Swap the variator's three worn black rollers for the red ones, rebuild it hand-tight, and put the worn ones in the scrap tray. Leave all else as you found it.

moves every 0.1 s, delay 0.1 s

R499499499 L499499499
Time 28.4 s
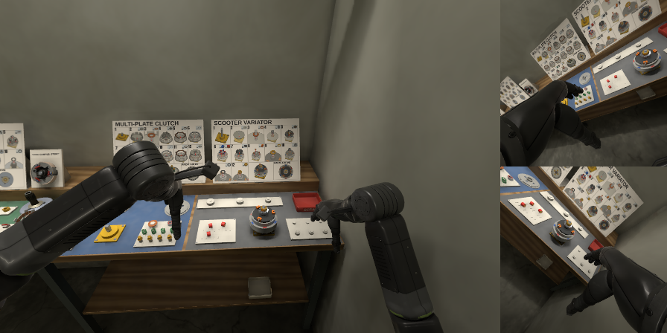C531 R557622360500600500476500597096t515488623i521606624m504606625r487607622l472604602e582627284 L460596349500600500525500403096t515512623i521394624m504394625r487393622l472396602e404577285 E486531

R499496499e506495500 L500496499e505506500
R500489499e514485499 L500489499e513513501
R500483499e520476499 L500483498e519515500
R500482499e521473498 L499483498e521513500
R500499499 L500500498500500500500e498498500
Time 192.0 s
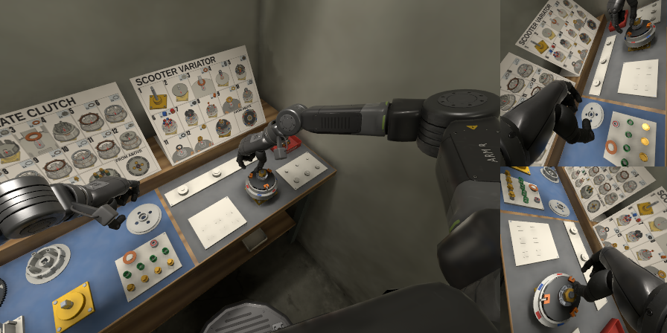C550 R506638364500600500402500520011t520530623i515570625m507544575r490540566l479539560e591561323 L431622316500600500481500402023t516479606i517427607m506456574r490460566l479461559e370567236 E485550

R515500497t493493501e509497496
Rt497491502
Rt500491501
Rt501494501
Rt503498500
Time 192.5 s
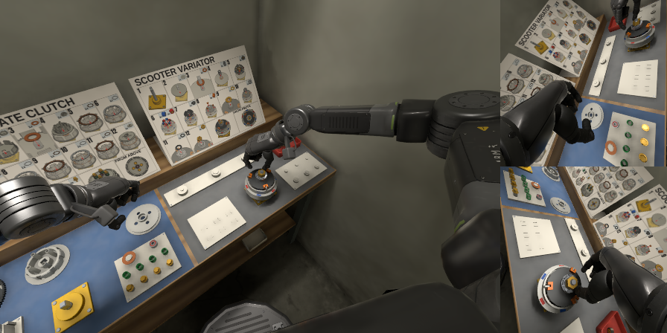C550 R510638364500600500402500520018t512524624i515570625m507544575r490540566l479539560e594561322 L431622316500600500481500402023t516479606i517427607m506456574r490460566l479461559e369567236 E485550

R501499495t503501500
R504499487
R502498482
R495498480
R487498484t506503500
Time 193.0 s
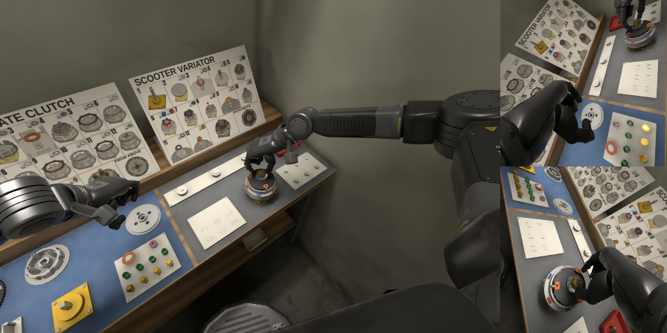C550 R511638359500600500402500520022t511520624i515570625m507544575r490540566l479539560e596560320 L431622316500600500481500402023t516479606i517427607m506456574r490460566l479461559e369567236 E485550

R481499493t506506500
R481499504t504507499
R486499514t501508499
R496499518t499505499
R506499518t497503500
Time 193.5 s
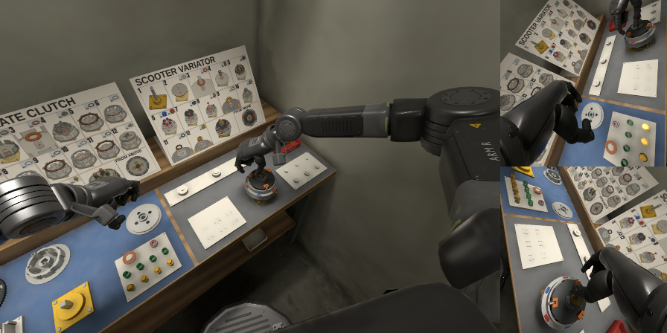C550 R504638360500600500402500520016t519526624i515570625m507544575r490540566l479539560e592560323 L431622316500600500481500402023t516479606i517427607m506456574r490460566l479461559e370567237 E485550

R514499511t497499500
R518499502t497497501e511497495
R519499493t497492501
R517499484t499490502
R513500480t502489502
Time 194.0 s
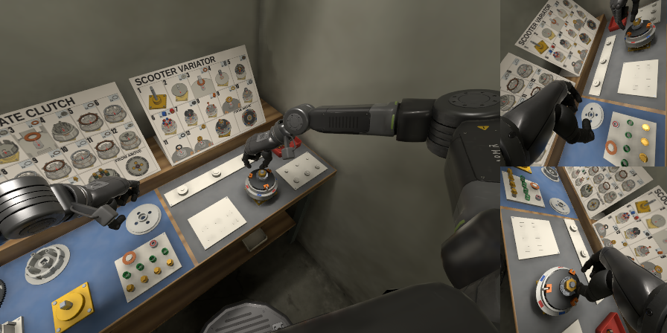C550 R510637363500600501402499520012t512530623i515570625m507544575r490540566l479539560e594560321 L431622316500600500481500402023t516479606i517427607m506456574r490460566l479461559e370567236 E485550

R507498481t505490502
R503496489t505494501
R502496500t501500500
R503498505t500503499
hold
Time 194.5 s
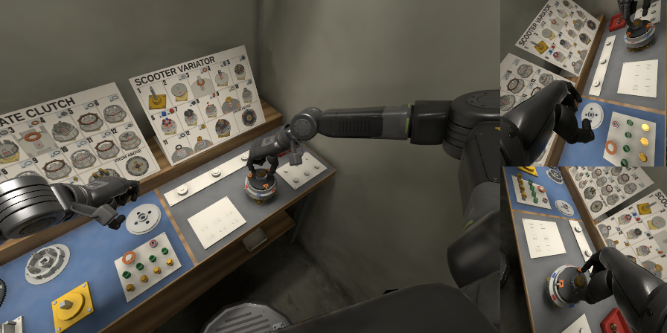C550 R513636359500600500402500520023t515519625i515570625m507544575r490540566l479539560e599559319 L431622316500600500481500402023t516479606i517427607m506456574r490460566l479461559e370567237 E485550

R501499500
Rt500501500
hold
R500499499500497500500
R500499500500484499500e495514501
R500499500500468500500
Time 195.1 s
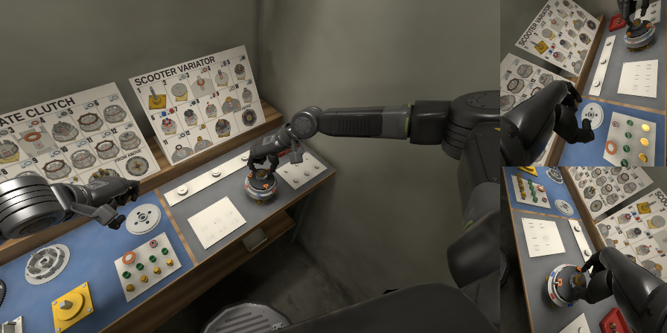C550 R513637359500600500402500519019t515522624i515570625m507544575r490540566l479539560e599560319 L431622316500600500481500402023t516479606i517427607m506456574r490460566l479461559e370567236 E485550

R501499499500460500500
R500499499500458500500
R500498499500458500500
R500499499500461500500e466503513
R500501499500474500500
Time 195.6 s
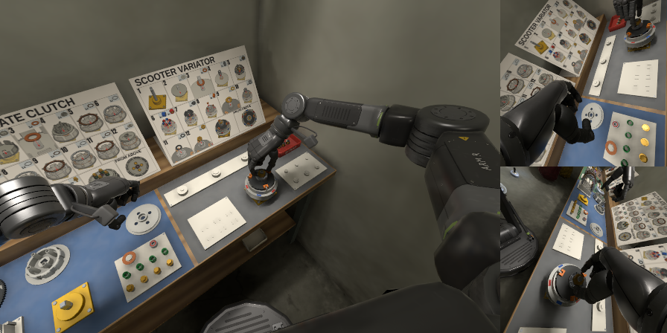C550 R513637359500600500410500456019t515523624i515570625m507544575r490540566l479539560e588568323 L431622316500600500481500402023t516479606i517427607m506456574r490460566l479461559e370567236 E485550

R500503500
R501504500
R502504499
R501502499
hold
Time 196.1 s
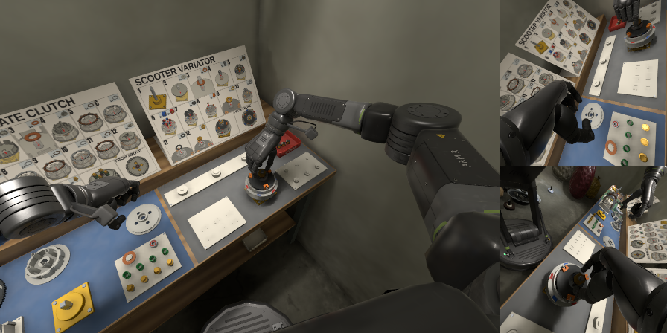C550 R513638359500600500423500436019t515523624i515570625m507544575r490540566l479539560e581569325 L431622316500600500481500402023t516479606i517427607m506456574r490460566l479461559e370567236 E485550

Rt500503500i500497500
Rt500505500i500495500
hold
Rt500505500i500495500
Rt499505500i500495500
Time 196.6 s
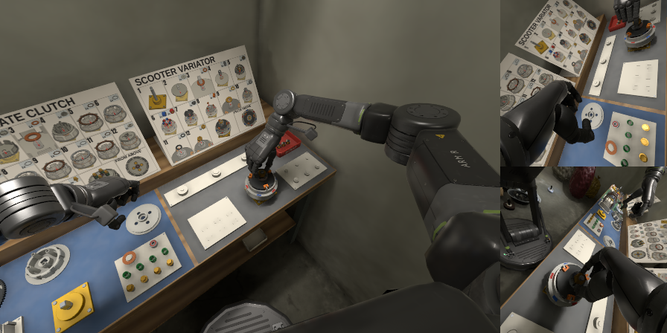C550 R513639359500600500423500437013t516526625i515566626m507544575r490540566l479539560e581569325 L431622316500600500481500402023t516479606i517427607m506456574r490460566l479461559e370567236 E485550

Rt499505500i500495500
R501500499500502500500t499505500i500494500
R501500500500513500500t500507498i501492498m500500499r500500499l500500499
R501500500500526500500t502520493i504480492m500500497r500500497l500500498
R501500499500533501500t504532486i506469485l501500497
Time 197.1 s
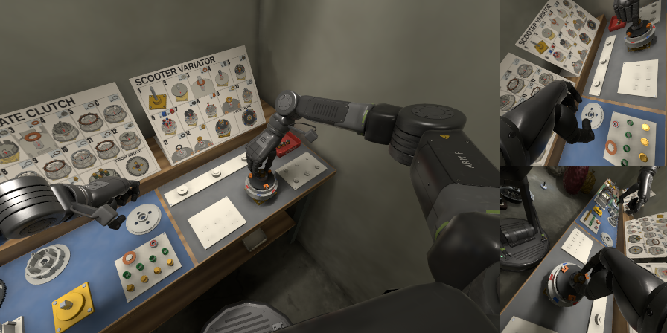C550 R513639359501600500416500446008t515530625i515563626m507544574r490540566l479539560e583569325 L431622316500600500481500402023t516479606i517427607m506456574r490460566l479461559e370567236 E485550

R501500499500534501500t505534484i506467483m500500497r500500497e528493489
R501500499500535500500t506535484i506466483m500500497r500500497l501501497
R501500500501535500500m500500497r500500497
R501500500501535500500i506466483m500500497r500500497l500500498
R501500501501534499500t509535484m500500497r500500497l500500498e512480496
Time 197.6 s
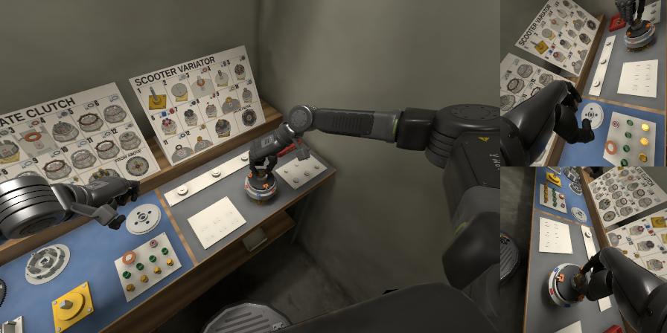C550 R513639360500600500400500504007t512531624i515562626m507544569r490540561l479540555e596566320 L431622316500600500481500402023t516479606i517427607m506456574r490460566l479461559e370567237 E485550

R501500500500532499500
R501500500500530500500m500500497r500501497l500501498
R501500500500530500500e503501498
R501500499500531499500t509535484m500500497l500501498
R500500500500530499500
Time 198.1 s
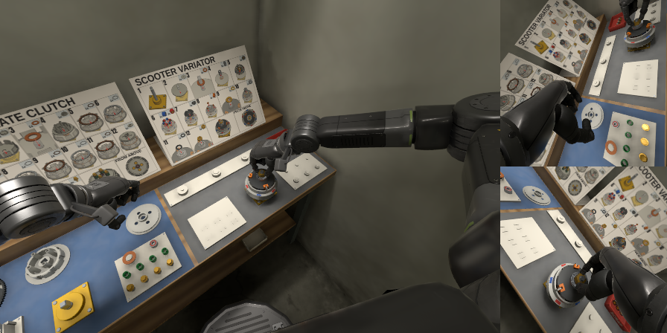C550 R513639359500600500417500555007t512531624i516562626m507544565r490541558l479540553e600559318 L431622316500600500481500402023t516479606i517427607m506456574r490460566l479461559e370567236 E485550

R500500500500526500500t510534484m500501498r499501499l500501499
R501500500500523500500
R501499500500522499500
R500499500499522499500t510535484r500501499
R500500500499522499500
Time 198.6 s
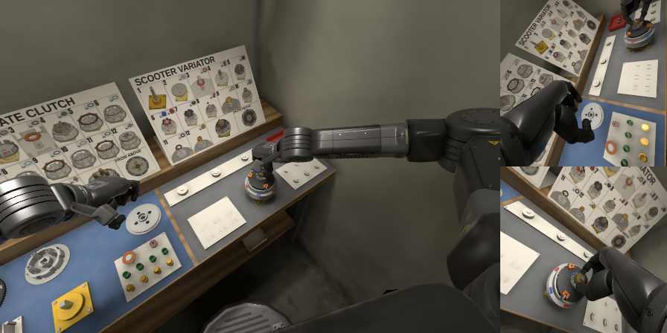C550 R513638360499600501447499585007t513531624i516562626m507545563r490542557l478541551e600566317 L431622316500600500481500402023t516479606i517427607m506456574r490460566l479461559e370567236 E485550

R500500499500521499500e488505506
R500500499500521499500
R500500499499521500500
R500499499499521500500
R500499499499521499500
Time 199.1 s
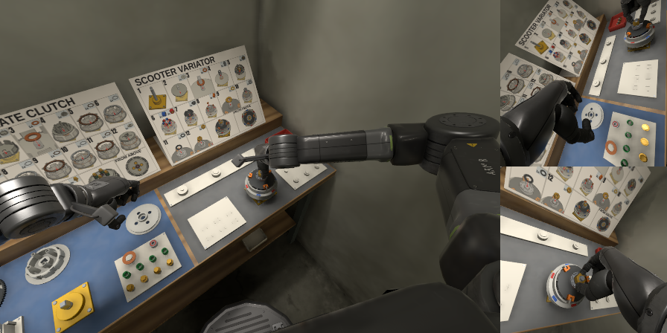C550 R513639360499600500482499598007t514531624i516562626m507545563r490542556l478541551e595570320 L431622316500600500481500402023t516479606i517427607m506456574r490460566l479461559e370567236 E485550

R500500499500521499500
R500500499500521500500t511535484i506467483
R500499499499521500500e481503507
R500499500499521499500
R500499500499521499500
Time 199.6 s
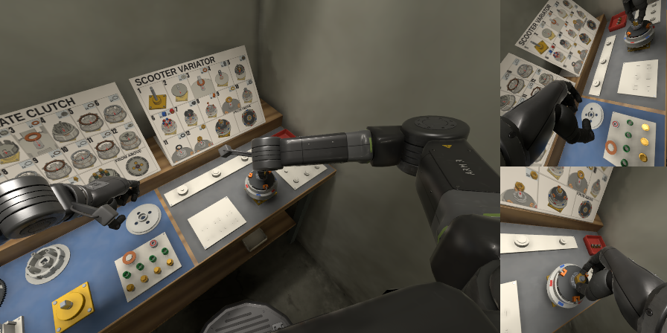C550 R513639360500600501519499598007t513531624i516562626m507545563r490542556l478541551e587574323 L431622316500600500481500402023t516479606i517427607m506456574r490460566l479461559e370567236 E485550

R500499499499521500500
R501499499499521500500
R501499499499521500500t513535484
R501499499499522500500
R500500499500518500500
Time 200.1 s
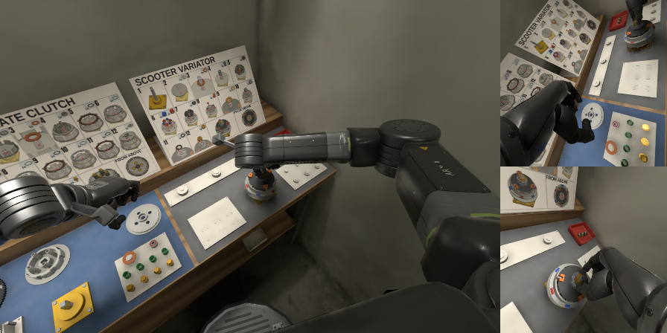C550 R513639360500600500552500585007t513531624i516562626m507545563r490542556l478541551e578577324 L431622316500600500481500402023t516479606i517427607m506456574r490460566l479461559e370567236 E485550

R500500499500510500500
R500499499499503500500t508521493i502481493
Rt501502500i500498500
Rt501499500i500501500
Rt501498500i500502500
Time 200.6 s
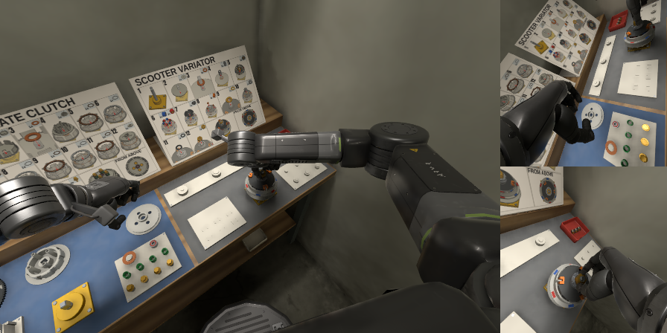C550 R513639360500600500562500578008t511530624i516563626m507545563r490542556l478541551e574579325 L431622316500600500481500402023t516479606i517427607m506456574r490460566l479461559e370567236 E485550

Rt502498500i500502500
Rt501497500i500502500
Rt502492500i500507500m500499504r500498502l500499502
Rt503491500i500509499m500498507r500498506l500499503
Rt503492500i499506499m500498508r500500505l501497504
